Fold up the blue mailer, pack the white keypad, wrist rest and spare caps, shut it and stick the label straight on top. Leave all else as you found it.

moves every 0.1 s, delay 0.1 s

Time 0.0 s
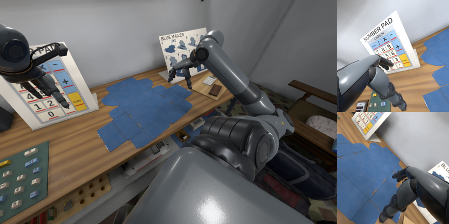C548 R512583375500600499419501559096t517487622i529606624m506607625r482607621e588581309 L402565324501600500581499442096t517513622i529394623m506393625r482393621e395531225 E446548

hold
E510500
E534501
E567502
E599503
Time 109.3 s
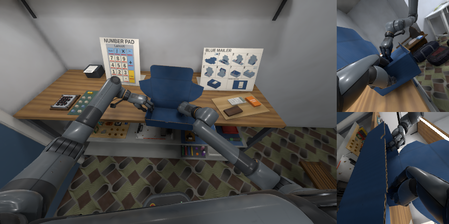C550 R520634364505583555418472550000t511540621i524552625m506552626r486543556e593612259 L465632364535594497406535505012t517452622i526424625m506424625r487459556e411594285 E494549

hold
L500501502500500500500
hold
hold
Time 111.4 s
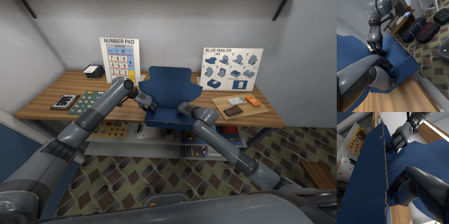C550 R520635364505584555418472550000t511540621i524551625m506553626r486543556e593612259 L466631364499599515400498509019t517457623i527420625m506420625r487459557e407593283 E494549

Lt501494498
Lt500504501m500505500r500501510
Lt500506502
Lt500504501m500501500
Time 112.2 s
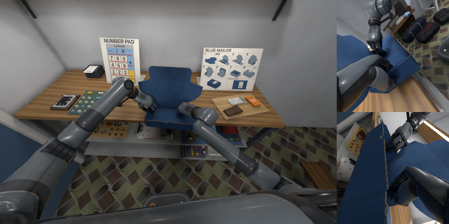C550 R520635364505584555418472550000t511540621i524551625m506553626r486543556e593612259 L466631364499599515400498509013t517456621i526426624m506426623r487460564e407593283 E494549

L501500502t504477488i499511498m500510497r500500497
hold
Lm500510497r500500497
Lt504477489i499510498
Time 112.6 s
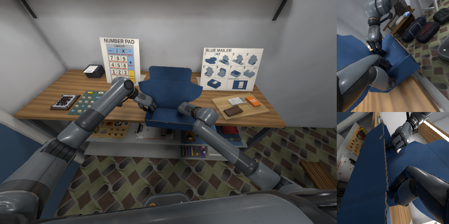C550 R520635364505584555418472550000t511540621i524552625m506553626r486543556e593612259 L466631364499599515400498509009t517454621i526429624m506429623r487459561e407593283 E494549

Lr500499497
hold
hold
L502500502499500497500i499511498r500499498
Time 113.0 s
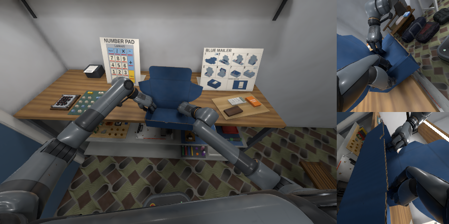C550 R520635364505584555418472550000t511540621i524552625m506553626r486543556e593612259 L466631364499599515400498509008t517453621i526428624m506428623r487458558e407593283 E494549

R502514500 L502500502498501494500
L501500503496501491500
L501500503495501488500
L500501503494501486500
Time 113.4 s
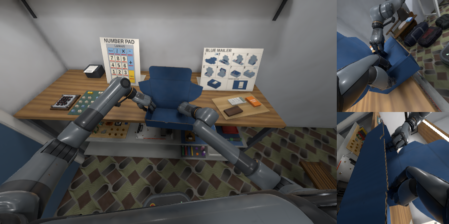C550 R520635364505583555418472550000t511540621i524551625m506553626r486543556e593612259 L466631364509599512401508510008t516454622i526429624m506429623r486457557e407593283 E494549

L500501503494501486500
R501514501 L499502503494501486500
L499502503493501486500t505476487i500508497r500500499
L499502502493501486500
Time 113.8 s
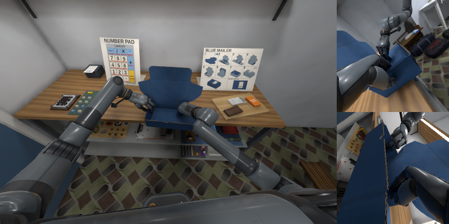C550 R520635364505583555418472550000t511540621i524551625m506553626r486543556e593612259 L465631364529596504405528510007t516453622i526430624m506430623r486457557e409595284 E494549

L500501502494501486500
L502500502495500492500t504479489i499510497m500511496
L504499502497500500500
L505499502499500504500
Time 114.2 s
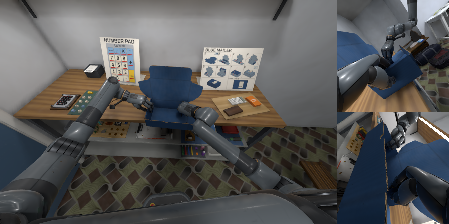C550 R520635364505584555418472550000t511540621i524552625m506553626r486543556e593612259 L465632364541591497409542508006t516451621i526429624m506428624r486457556e412595285 E494549

L505499502500500505500
L505499502500500504500
hold
hold
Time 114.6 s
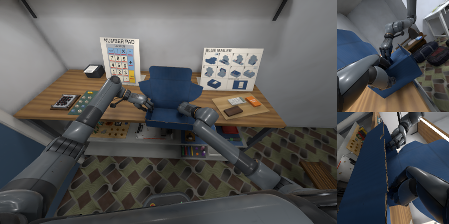C550 R520635364505583555418472550000t511540621i524552625m506553626r486543556e593612259 L465632364535594497407535508006t516452621i526429624m506428623r486457556e412594286 E494549

L504502502t504483491i500509498m500509497
L503505502t503489495i500506499m500506498
L502508502t503493497i500504499m500504499
L502512502499501500500t502495499i500502500m500503500
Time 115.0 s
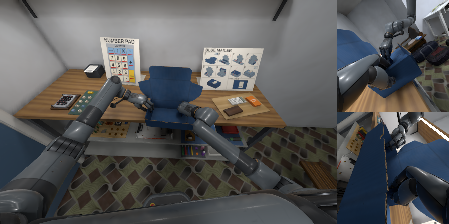C549 R520635364505583555418472550000t511540621i524551625m506553626r486543556e593612259 L465632365536593497407536508007t516452621i526429624m506428623r486457556e412594286 E494549

L502516502t502497500i500501500m500502500
L501520502t501497499i500501500m500501500
L501522501t501498499i500501500
L502520501t500499499
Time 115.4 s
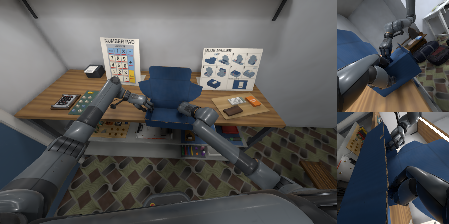C549 R520635365505583555418472550000t510540621i524551624m506553626r486543556e593612259 L465634365537593499408537509010t518451621i526425624m506425624r486458555e412594287 E494549

L503513501t500501500
Li500504500m500503499
hold
hold
L502514501t500500501i500503500r500499503
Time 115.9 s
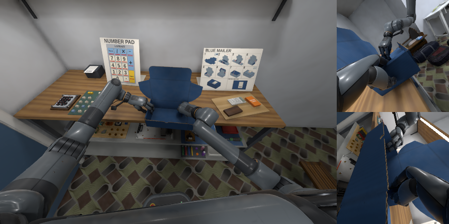C549 R520635364505583555418472550000t510540621i524551624m506553626r486543556e593612259 L465635365537593498408537508012t518453621i526424625m506424624r486458554e413595286 E494549

L501518501
L501522501
L500525501
L500525501r500499503
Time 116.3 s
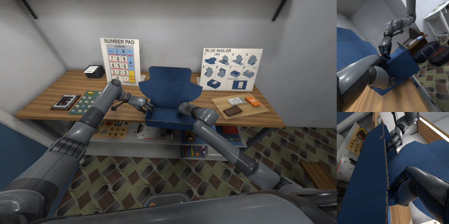C549 R520635365505583555418472550000t510540621i524551624m506553626r486543556e593612260 L464636366538593498408538508014t517453622i527420625m506424624r486458554e413595287 E494549

Lt500500499
hold
hold
hold
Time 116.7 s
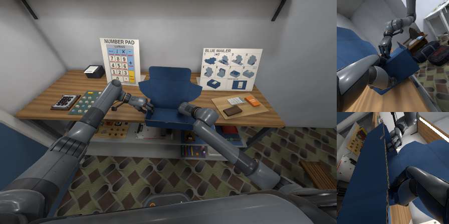C549 R520635365505583555418472550000t510540621i524551624m506553626r486543556e593612260 L464637366538592498408538508016t517454622i527418624m506424624r487459554e413595287 E494549

L499523501
hold
Lt500497499i499511500m500504500r500499504
L499519501t502488495i499516499m500508498
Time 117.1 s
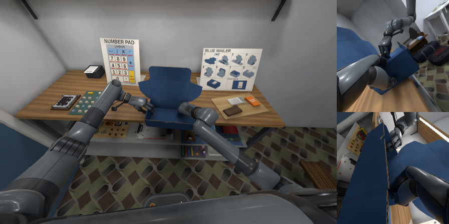C549 R520635365505583555418472550000t510540621i524551624m506553626r486543556e592612260 L464637366538592498408538508016t517454621i527417624m506425624r487459554e413595287 E494549

L499514501t503479489i498521497m500513496
L499508501t503479489i498521497m500513496r500499503
L498503501r500498502
L498500501i499515499
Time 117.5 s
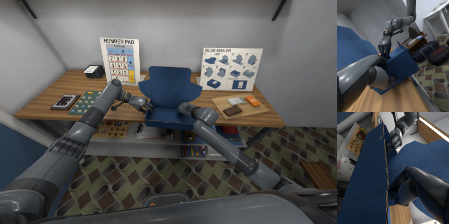C549 R520635364505583555418472550000t510540621i524551624m506553626r486543556e593612259 L464636365536593497407536507007t517450620i526425623m506428624r487459555e413595286 E494549

L498498502t504480489i499513499
Li499511499m500511496
Lt505480489
hold
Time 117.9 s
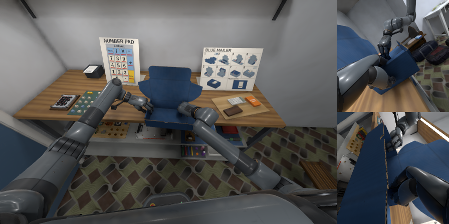C550 R520635364505584555418472550000t511540621i524551624m506553626r486543556e593612258 L464636365534594497406534507006t516450620i526427623m506428624r487458554e412595286 E494549

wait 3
L498499501
hold
hold
L499503501
L499507501
L500513500
L500518500
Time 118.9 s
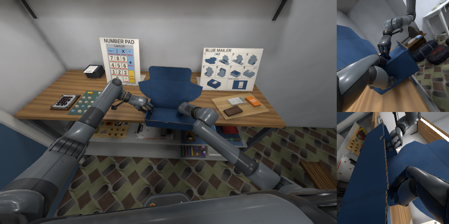C549 R520635364505584555418472550000t510540621i524551624m506553626r486543556e593612259 L464636365534594497406535507006t516450620i526427623m506428624r487458554e412595286 E494549

L500522500t504481489i499512498m500510496
R500514502 L502525500
L502525500
hold
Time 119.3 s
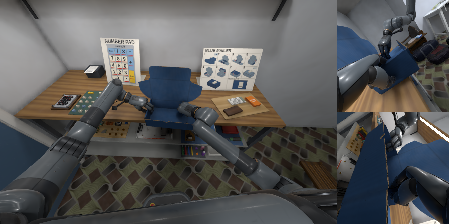C549 R520635365505583555418472550000t510540621i524551624m506553626r486543556e592612260 L464637366536593498407536508005t517450620i526426623m506429623r487458554e413595287 E494549

hold
R500514502 L502526500t503487494i499510500m500506498r500499502
L502527500t502491497i499507501m500504499
Lt502495498i499506501m500502499
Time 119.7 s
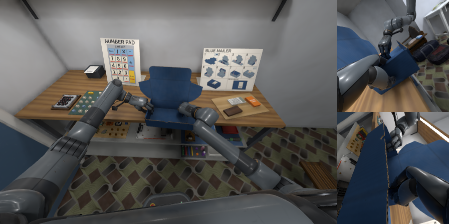C549 R520635365505583555418472550000t510540621i524551624m506553626r486543556e593612260 L465637366536593498407536508007t517450620i526424623m506429623r486458554e413595288 E494549

Lt501497499i499507501m500501500
Lt501498499i499507500m500501500
Lt501499500
R499514503 Lt501500500i499508500m500501500
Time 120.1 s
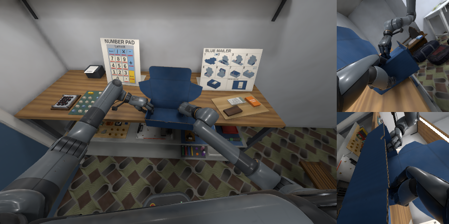C549 R520635365505583555418472550000t510540621i524551624m506553626r486543556e593612260 L465637366537593498407537508011t517451620i527420624m506428624r486458554e414595288 E494549

Lm500499500
L501525499i499508500
R499514503 Lt500499500
hold
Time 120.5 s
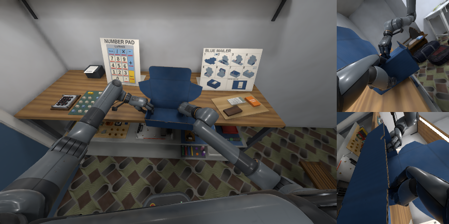C549 R520635365505583555418472550000t510540621i524551624m506553626r486543556e593612260 L464637366538593498408538508013t517453621i527419624m506427624r487458554e414595287 E494549

Lt500500501r500499503
Li499507500r500500502
L500520500i500503500r500500501
L499516500t500500499i500499500r500499500
L499509500t500501499m500499500r500499500
L499501500t500502499i500500501m500498500e495497499
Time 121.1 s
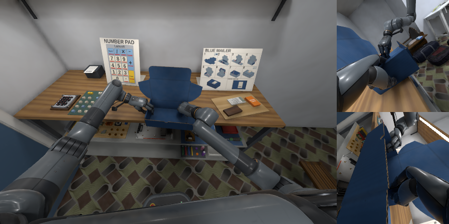C549 R520635364505583555418472550000t510540621i524551624m506553626r486543556e592612260 L464638366537593498408537508016t517454622i527416624m506426624r487459554e413595287 E494549

L499495500i500501500m500498500
L499489500500500501500t500502500i500501500r500500501
L499486499501500501500i500501500
L500486499501500502500i500501500r500501501
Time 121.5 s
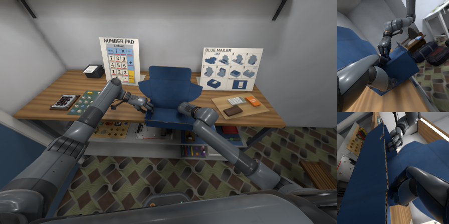C550 R520635364505584555418472550000t511540621i524551624m506553626r486543556e593612259 L464635364535593496407536508020t517456621i527416624m506423624r486458554e411594286 E494549

R501514501 L501490500502499504500i500503500
L501495501504499506500i500504500m500502499
L502499500506499508500i500504500
L502501500507499510500i500504500
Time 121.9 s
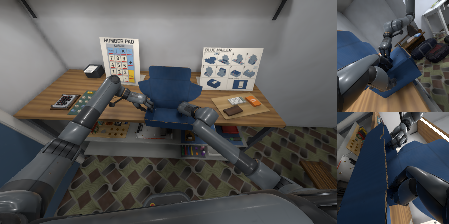C550 R520635364505584555418472550000t510540621i524551624m506553626r486543556e593612259 L464630363530595501405530508020t517457621i527418624m506422624r487459554e408594284 E494549

L502502500508499510500i500504500m500502500
L503503501508499510500i500505500m500503500
L503504501508499510500i500504500
L503505501507499510500i500504500
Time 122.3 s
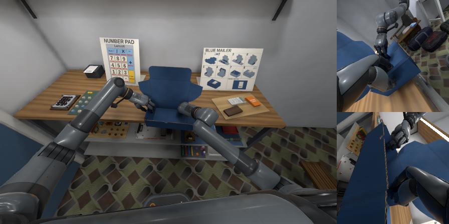C550 R520635364505584555418472550000t510540621i524551624m506553626r486543556e593612259 L465629363515598513401514509017t517457621i526423624m506424624r487459554e405595281 E494549

L503505501507499509500
L502505501506499507500i500503500
L501505501503499504500i500503500m500499500
hold
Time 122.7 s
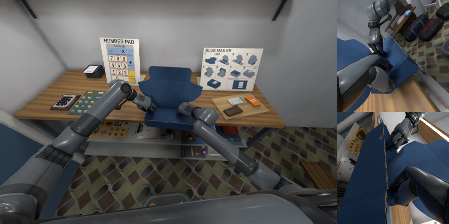C550 R520635364505584555418472550000t510540621i524551624m506553626r486543556e593612259 L466630363502597523400500508015t517458622i526426624m506425624r487459554e403595279 E494549

hold
Lt500508502i500500501m500500501r500501506
Li500499501m500504501r500501512
Li500499500
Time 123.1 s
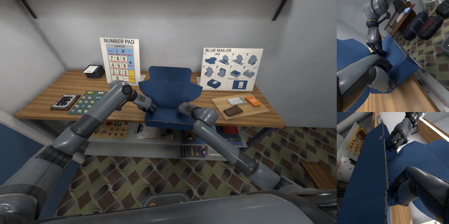C550 R520635364505584555418472550000t510540621i524551624m506553626r486543556e593612259 L466631363500597524400499508017t517459622i526426624m506424624r487460556e403595279 E494549

Lm500505500
Lt501493498i500506499m500504499r500499501
Lt502481493i499512498m500509497r500499498
Lt504472487i499516497m500514495r500500497
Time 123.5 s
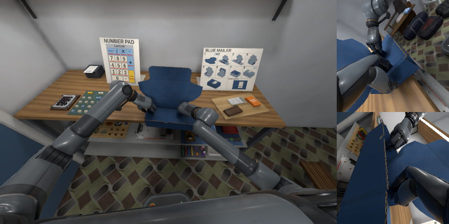C550 R520635364505584555418472550000t510540621i524551624m506553626r486543556e592612259 L466631363501597524400499508021t517464623i526426624m506427625r487460566e403595279 E494549

Lt503479489r500500497
Lt503481491i499512497m500511496r500500497
Li499512497m500511496r500500497
Lr500500497
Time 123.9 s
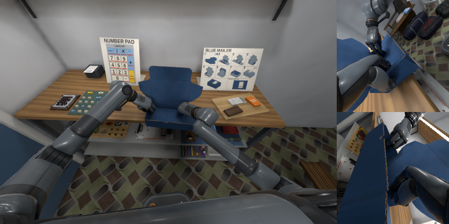C550 R520635364505584555418472550000t511540621i524551624m506553626r486543556e593612258 L466632363500597524400498508005t517454620i525432624m506432623r487460562e404595279 E494549

Lt504481491m500511496r500500497
L501500502i499512497
Lt504480491m500511496r500499498
hold
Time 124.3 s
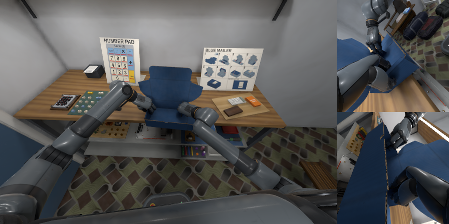C550 R520635364505584555418472550000t510540621i524551624m506553626r486543556e593612259 L466631363500597524400498508005t517454620i525433624m506432624r487459559e404595279 E494549

Li499513496m500512495r500499499
hold
Lr500499499
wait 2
L500500502500500498500
L499501502499500495500
L498501503498500493500
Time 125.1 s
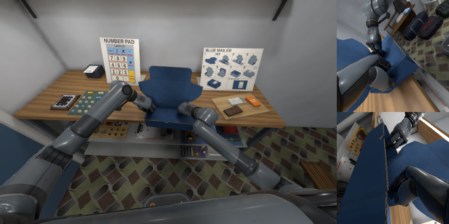C550 R520635364505584555418472550000t511540621i524551624m506553626r486543556e593612259 L466631363501597524400499508005t517454621i525433624m506432624r486458557e403595278 E494549

L497501503498500491500
L497501503498500491500
L496501502498500491500
L496501502498500491500
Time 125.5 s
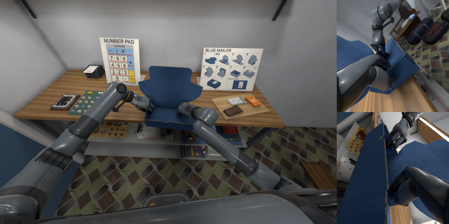C550 R520635364505584555418472550000t510540621i524551624m506553626r486543556e593612259 L465631363513597521401512508004t517453620i525433624m506432624r486458557e403597277 E494549

L496502502498500491500
L496501502498500492500
L496501502499500494500t504484492i499514495m500515494
hold
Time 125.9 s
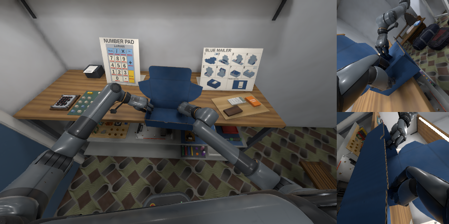C550 R520635364505584555418472550000t511540621i524551624m506553626r486543556e592612258 L464632363526595519403525508003t517451620i525432625m506431625r486458557e404598276 E494549

L497501502499499499500
hold
hold
L498499502500500502500
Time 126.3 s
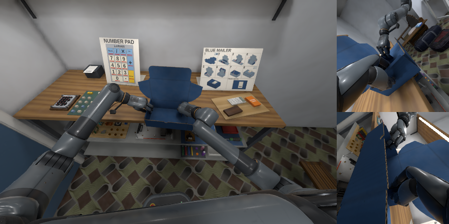C550 R519635364505584555418472550000t511540621i524551624m506553626r486543556e592612259 L464632363528594519404527508003t517451620i525432624m506430625r486458557e404599275 E494549

L498499502500500505500
L499499502500500508500
L499500502500500510500
L500500502499500510500
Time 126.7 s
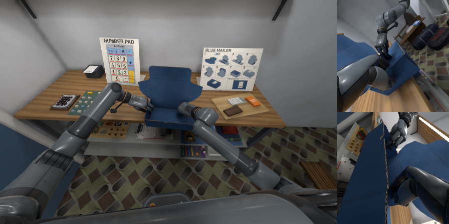C550 R520635364505584555418472550000t511540621i524551624m506553626r486543556e592612258 L464632363522596519402520508003t517451620i525432624m506431625r486458557e404598276 E494549

L500501502499499509500
L499505502500499507500
L499510501500500505500
L499515501
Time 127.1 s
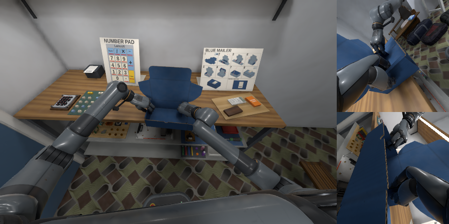C550 R520635364505583555418472550000t510540621i524551624m506553626r486543556e592612259 L465632363510598519401508508003t517452620i525432624m506431624r486458556e404596279 E494549

L499519501498500502500
L499522501t503482490i499513496m500513495r500499501
R500514502 L499523501
L499523501
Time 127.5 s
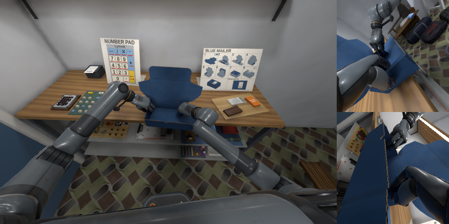C549 R520635365505583555418472550000t510540621i524551624m506553626r486543556e592612260 L465632364509597521401507508003t517452620i525433624m506432624r486458555e404596280 E494549

hold
hold
R500514502 L499526501t502487494i499509498m500509497
L499528501t502492497i499507499m500507498
L499529501t501495498i500505499m500505498
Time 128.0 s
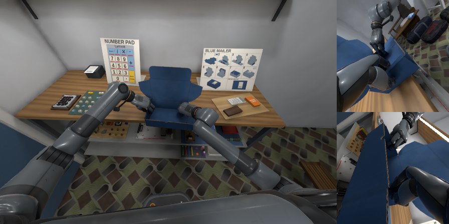C549 R520635365505583555418472550000t510540621i524551624m506553626r486543556e593612260 L465632365510597522401508508003t517452620i525433624m506432624r486458555e404596280 E494549

Lt501497499i500504499m500504499
Lt501498499i500503499m500503499
L499528501495500504500t500499500i500502500m500502500
L498528501t500499500i500501500
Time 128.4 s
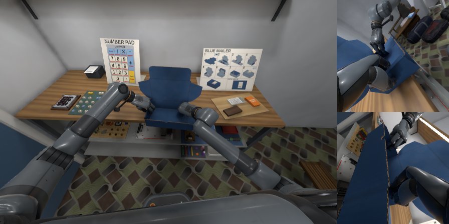C549 R520635365505583555418472550000t510540621i524551624m506553626r486543556e593612260 L465632365510597523401508508005t517455621i525433624m506432624r486458554e404597280 E494549

R498514503 Lt500499500m500501500
hold
hold
L498529501t500499500r500500501
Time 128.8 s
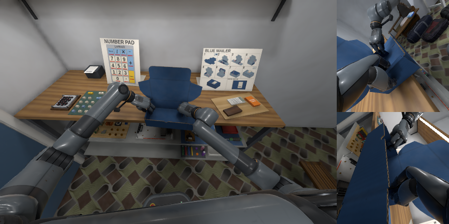C549 R520635365505583555418472550000t510540621i524551624m506553626r486543556e592612260 L465632365509597524401508508006t517456622i525433624m506432624r486458554e404597279 E494549

L498530501i500501500
L498530500t500501500i500499500m500499500r500500501
Li500498500m500498500r500499501
Lt500501499i500497500m500497500r500499501
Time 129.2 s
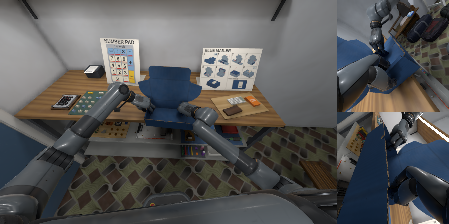C549 R520635365505583555418472550000t510540621i524551624m506553626r486543556e592612260 L465633365509597524401507508009t517458622i525433624m506432624r487459553e404597279 E494549

hold
hold
Lm500501500
Lm500503500
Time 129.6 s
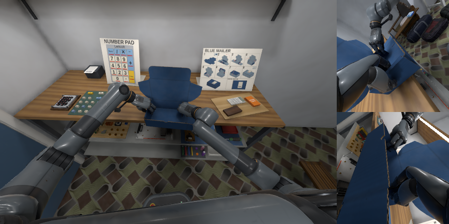C549 R520635365505583555418472550000t510540621i524551624m506553626r486543556e592612260 L465633365509597524401507508013t517459622i526430624m506430624r487459552e404597279 E494549

Lt500507502i500502500m500502500r500501512
Li500504500m500499500r500501515
R499514503 L496527500
L499523501t501497499i500503499m500504499r500497510
L502517501t502484494i499510497m500512497r500496505
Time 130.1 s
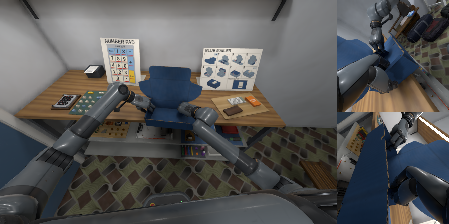C549 R520635365505583555418472550000t510540621i524551624m506553626r486543556e593612260 L465633365510597524401508507021t517465623i526428625m506427625r487464559e404597279 E494549

R500514502 L503512501t503474489i499516496m500518495r500497502
R501514502 L503507501t503477489i499517496m500518494r500497501
L502505502495502502500t502486493r500498501
L501503502496502499500t502485492r500498500
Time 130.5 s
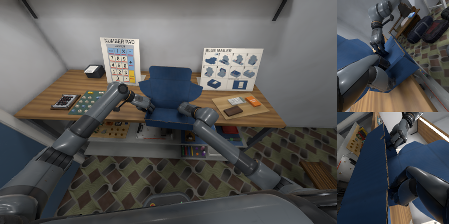C549 R520635364505583555418472550000t510540621i524551624m506553626r486543556e593612259 L465632364509597522401508507004t518452619i525432624m506431625r487462558e404596278 E494549

L500503502497501496500r500498500
R501514501 L500502502497500494500t503483491i499513496m500514494
R500514501 L498502502498500493500t503485493i499511497m500512496r500498500
L498502502498500492500t503482491i499512496m500513495r500499499
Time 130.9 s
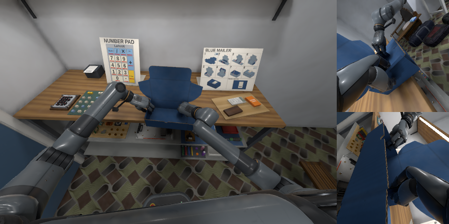C550 R520635364505584555418472550000t510540621i524551624m506553626r486543556e593612259 L465632363516597519401515508003t518453619i525434624m506433624r487460558e404597278 E494549

L498502502498500492500r500499499
L498502502498500492500t503481491i499513496m500514494r500499499
L498501502499500495500
L499501502499500498500
